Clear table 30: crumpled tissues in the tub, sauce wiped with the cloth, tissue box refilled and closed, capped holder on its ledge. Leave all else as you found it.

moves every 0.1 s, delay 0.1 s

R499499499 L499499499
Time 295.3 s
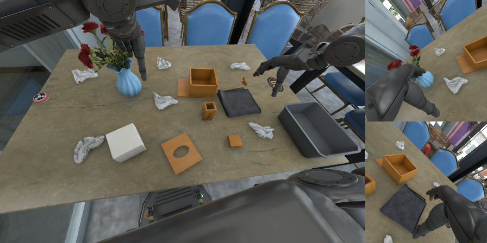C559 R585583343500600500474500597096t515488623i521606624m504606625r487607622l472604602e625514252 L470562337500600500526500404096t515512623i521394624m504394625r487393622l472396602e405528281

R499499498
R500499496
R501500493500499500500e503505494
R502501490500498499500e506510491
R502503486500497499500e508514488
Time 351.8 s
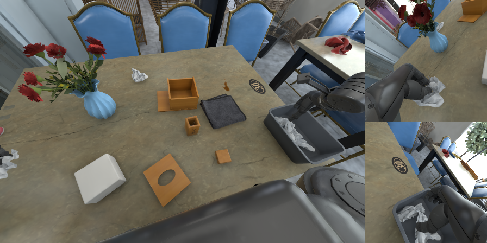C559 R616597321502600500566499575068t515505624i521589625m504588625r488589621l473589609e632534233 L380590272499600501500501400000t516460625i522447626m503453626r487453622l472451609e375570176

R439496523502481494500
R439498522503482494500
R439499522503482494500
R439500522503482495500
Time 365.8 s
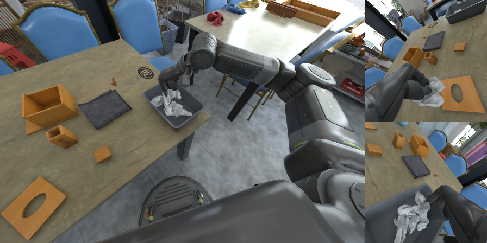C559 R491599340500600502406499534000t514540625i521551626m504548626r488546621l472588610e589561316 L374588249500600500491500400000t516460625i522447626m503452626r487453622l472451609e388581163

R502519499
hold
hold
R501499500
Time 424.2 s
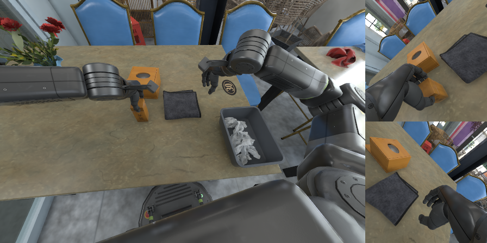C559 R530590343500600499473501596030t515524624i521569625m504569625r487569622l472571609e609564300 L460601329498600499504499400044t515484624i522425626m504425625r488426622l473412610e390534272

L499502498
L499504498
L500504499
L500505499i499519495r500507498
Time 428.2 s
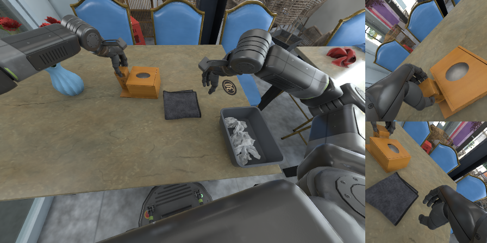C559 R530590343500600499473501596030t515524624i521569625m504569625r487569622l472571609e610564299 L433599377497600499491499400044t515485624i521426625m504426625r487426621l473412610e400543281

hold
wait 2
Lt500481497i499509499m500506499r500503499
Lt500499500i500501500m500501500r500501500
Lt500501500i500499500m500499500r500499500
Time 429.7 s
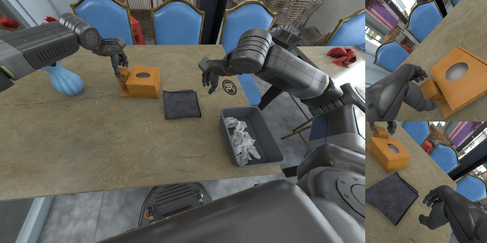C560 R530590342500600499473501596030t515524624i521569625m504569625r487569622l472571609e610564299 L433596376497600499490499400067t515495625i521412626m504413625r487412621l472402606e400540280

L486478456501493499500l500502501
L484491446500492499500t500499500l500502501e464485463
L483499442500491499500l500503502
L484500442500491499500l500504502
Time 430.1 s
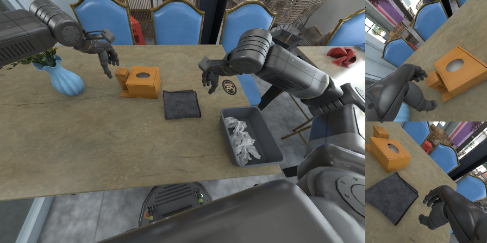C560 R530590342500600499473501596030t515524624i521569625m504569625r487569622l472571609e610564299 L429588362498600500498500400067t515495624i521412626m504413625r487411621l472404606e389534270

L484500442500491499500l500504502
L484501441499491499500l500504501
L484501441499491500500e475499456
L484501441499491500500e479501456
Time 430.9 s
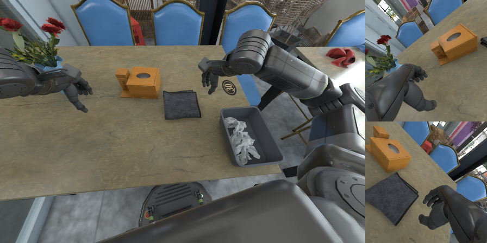C559 R530590343500600499473501596030t515524624i521569625m504569625r487569622l472571609e610564300 L417589320500600500522500402067t515494624i521412626m504413625r487411621l473413610e369534237

L495500482499497500500
hold
hold
hold
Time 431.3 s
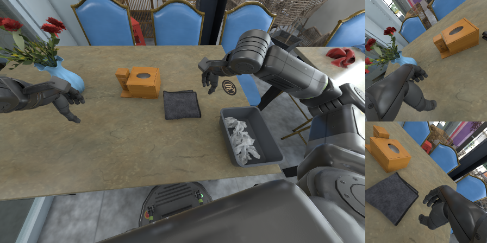C559 R530590343500600499473501596030t515524624i521569625m504569625r487569622l472571609e610564300 L414589312501600500527500404067t515494624i521412626m504413625r487411621l473413610e366536230

hold
hold
hold
hold
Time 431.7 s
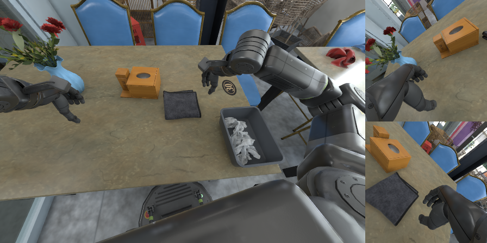C559 R530590343500600499473501596030t515524624i521569625m504569625r487569622l472571609e610564300 L414589312500600500527499404067t515494624i521412626m504413625r487411621l473413610e366536230

hold
hold
hold
hold
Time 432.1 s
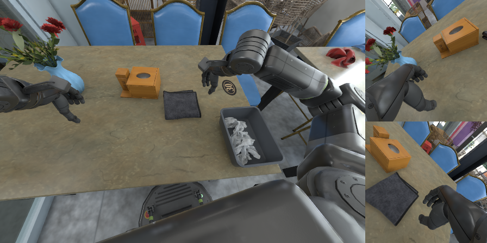C559 R530590343500600499473501596030t515524624i521569625m504569625r487569622l472571609e610564300 L414589312500600500526499404067t515494624i521412626m504413625r487411621l473413610e366536230

done
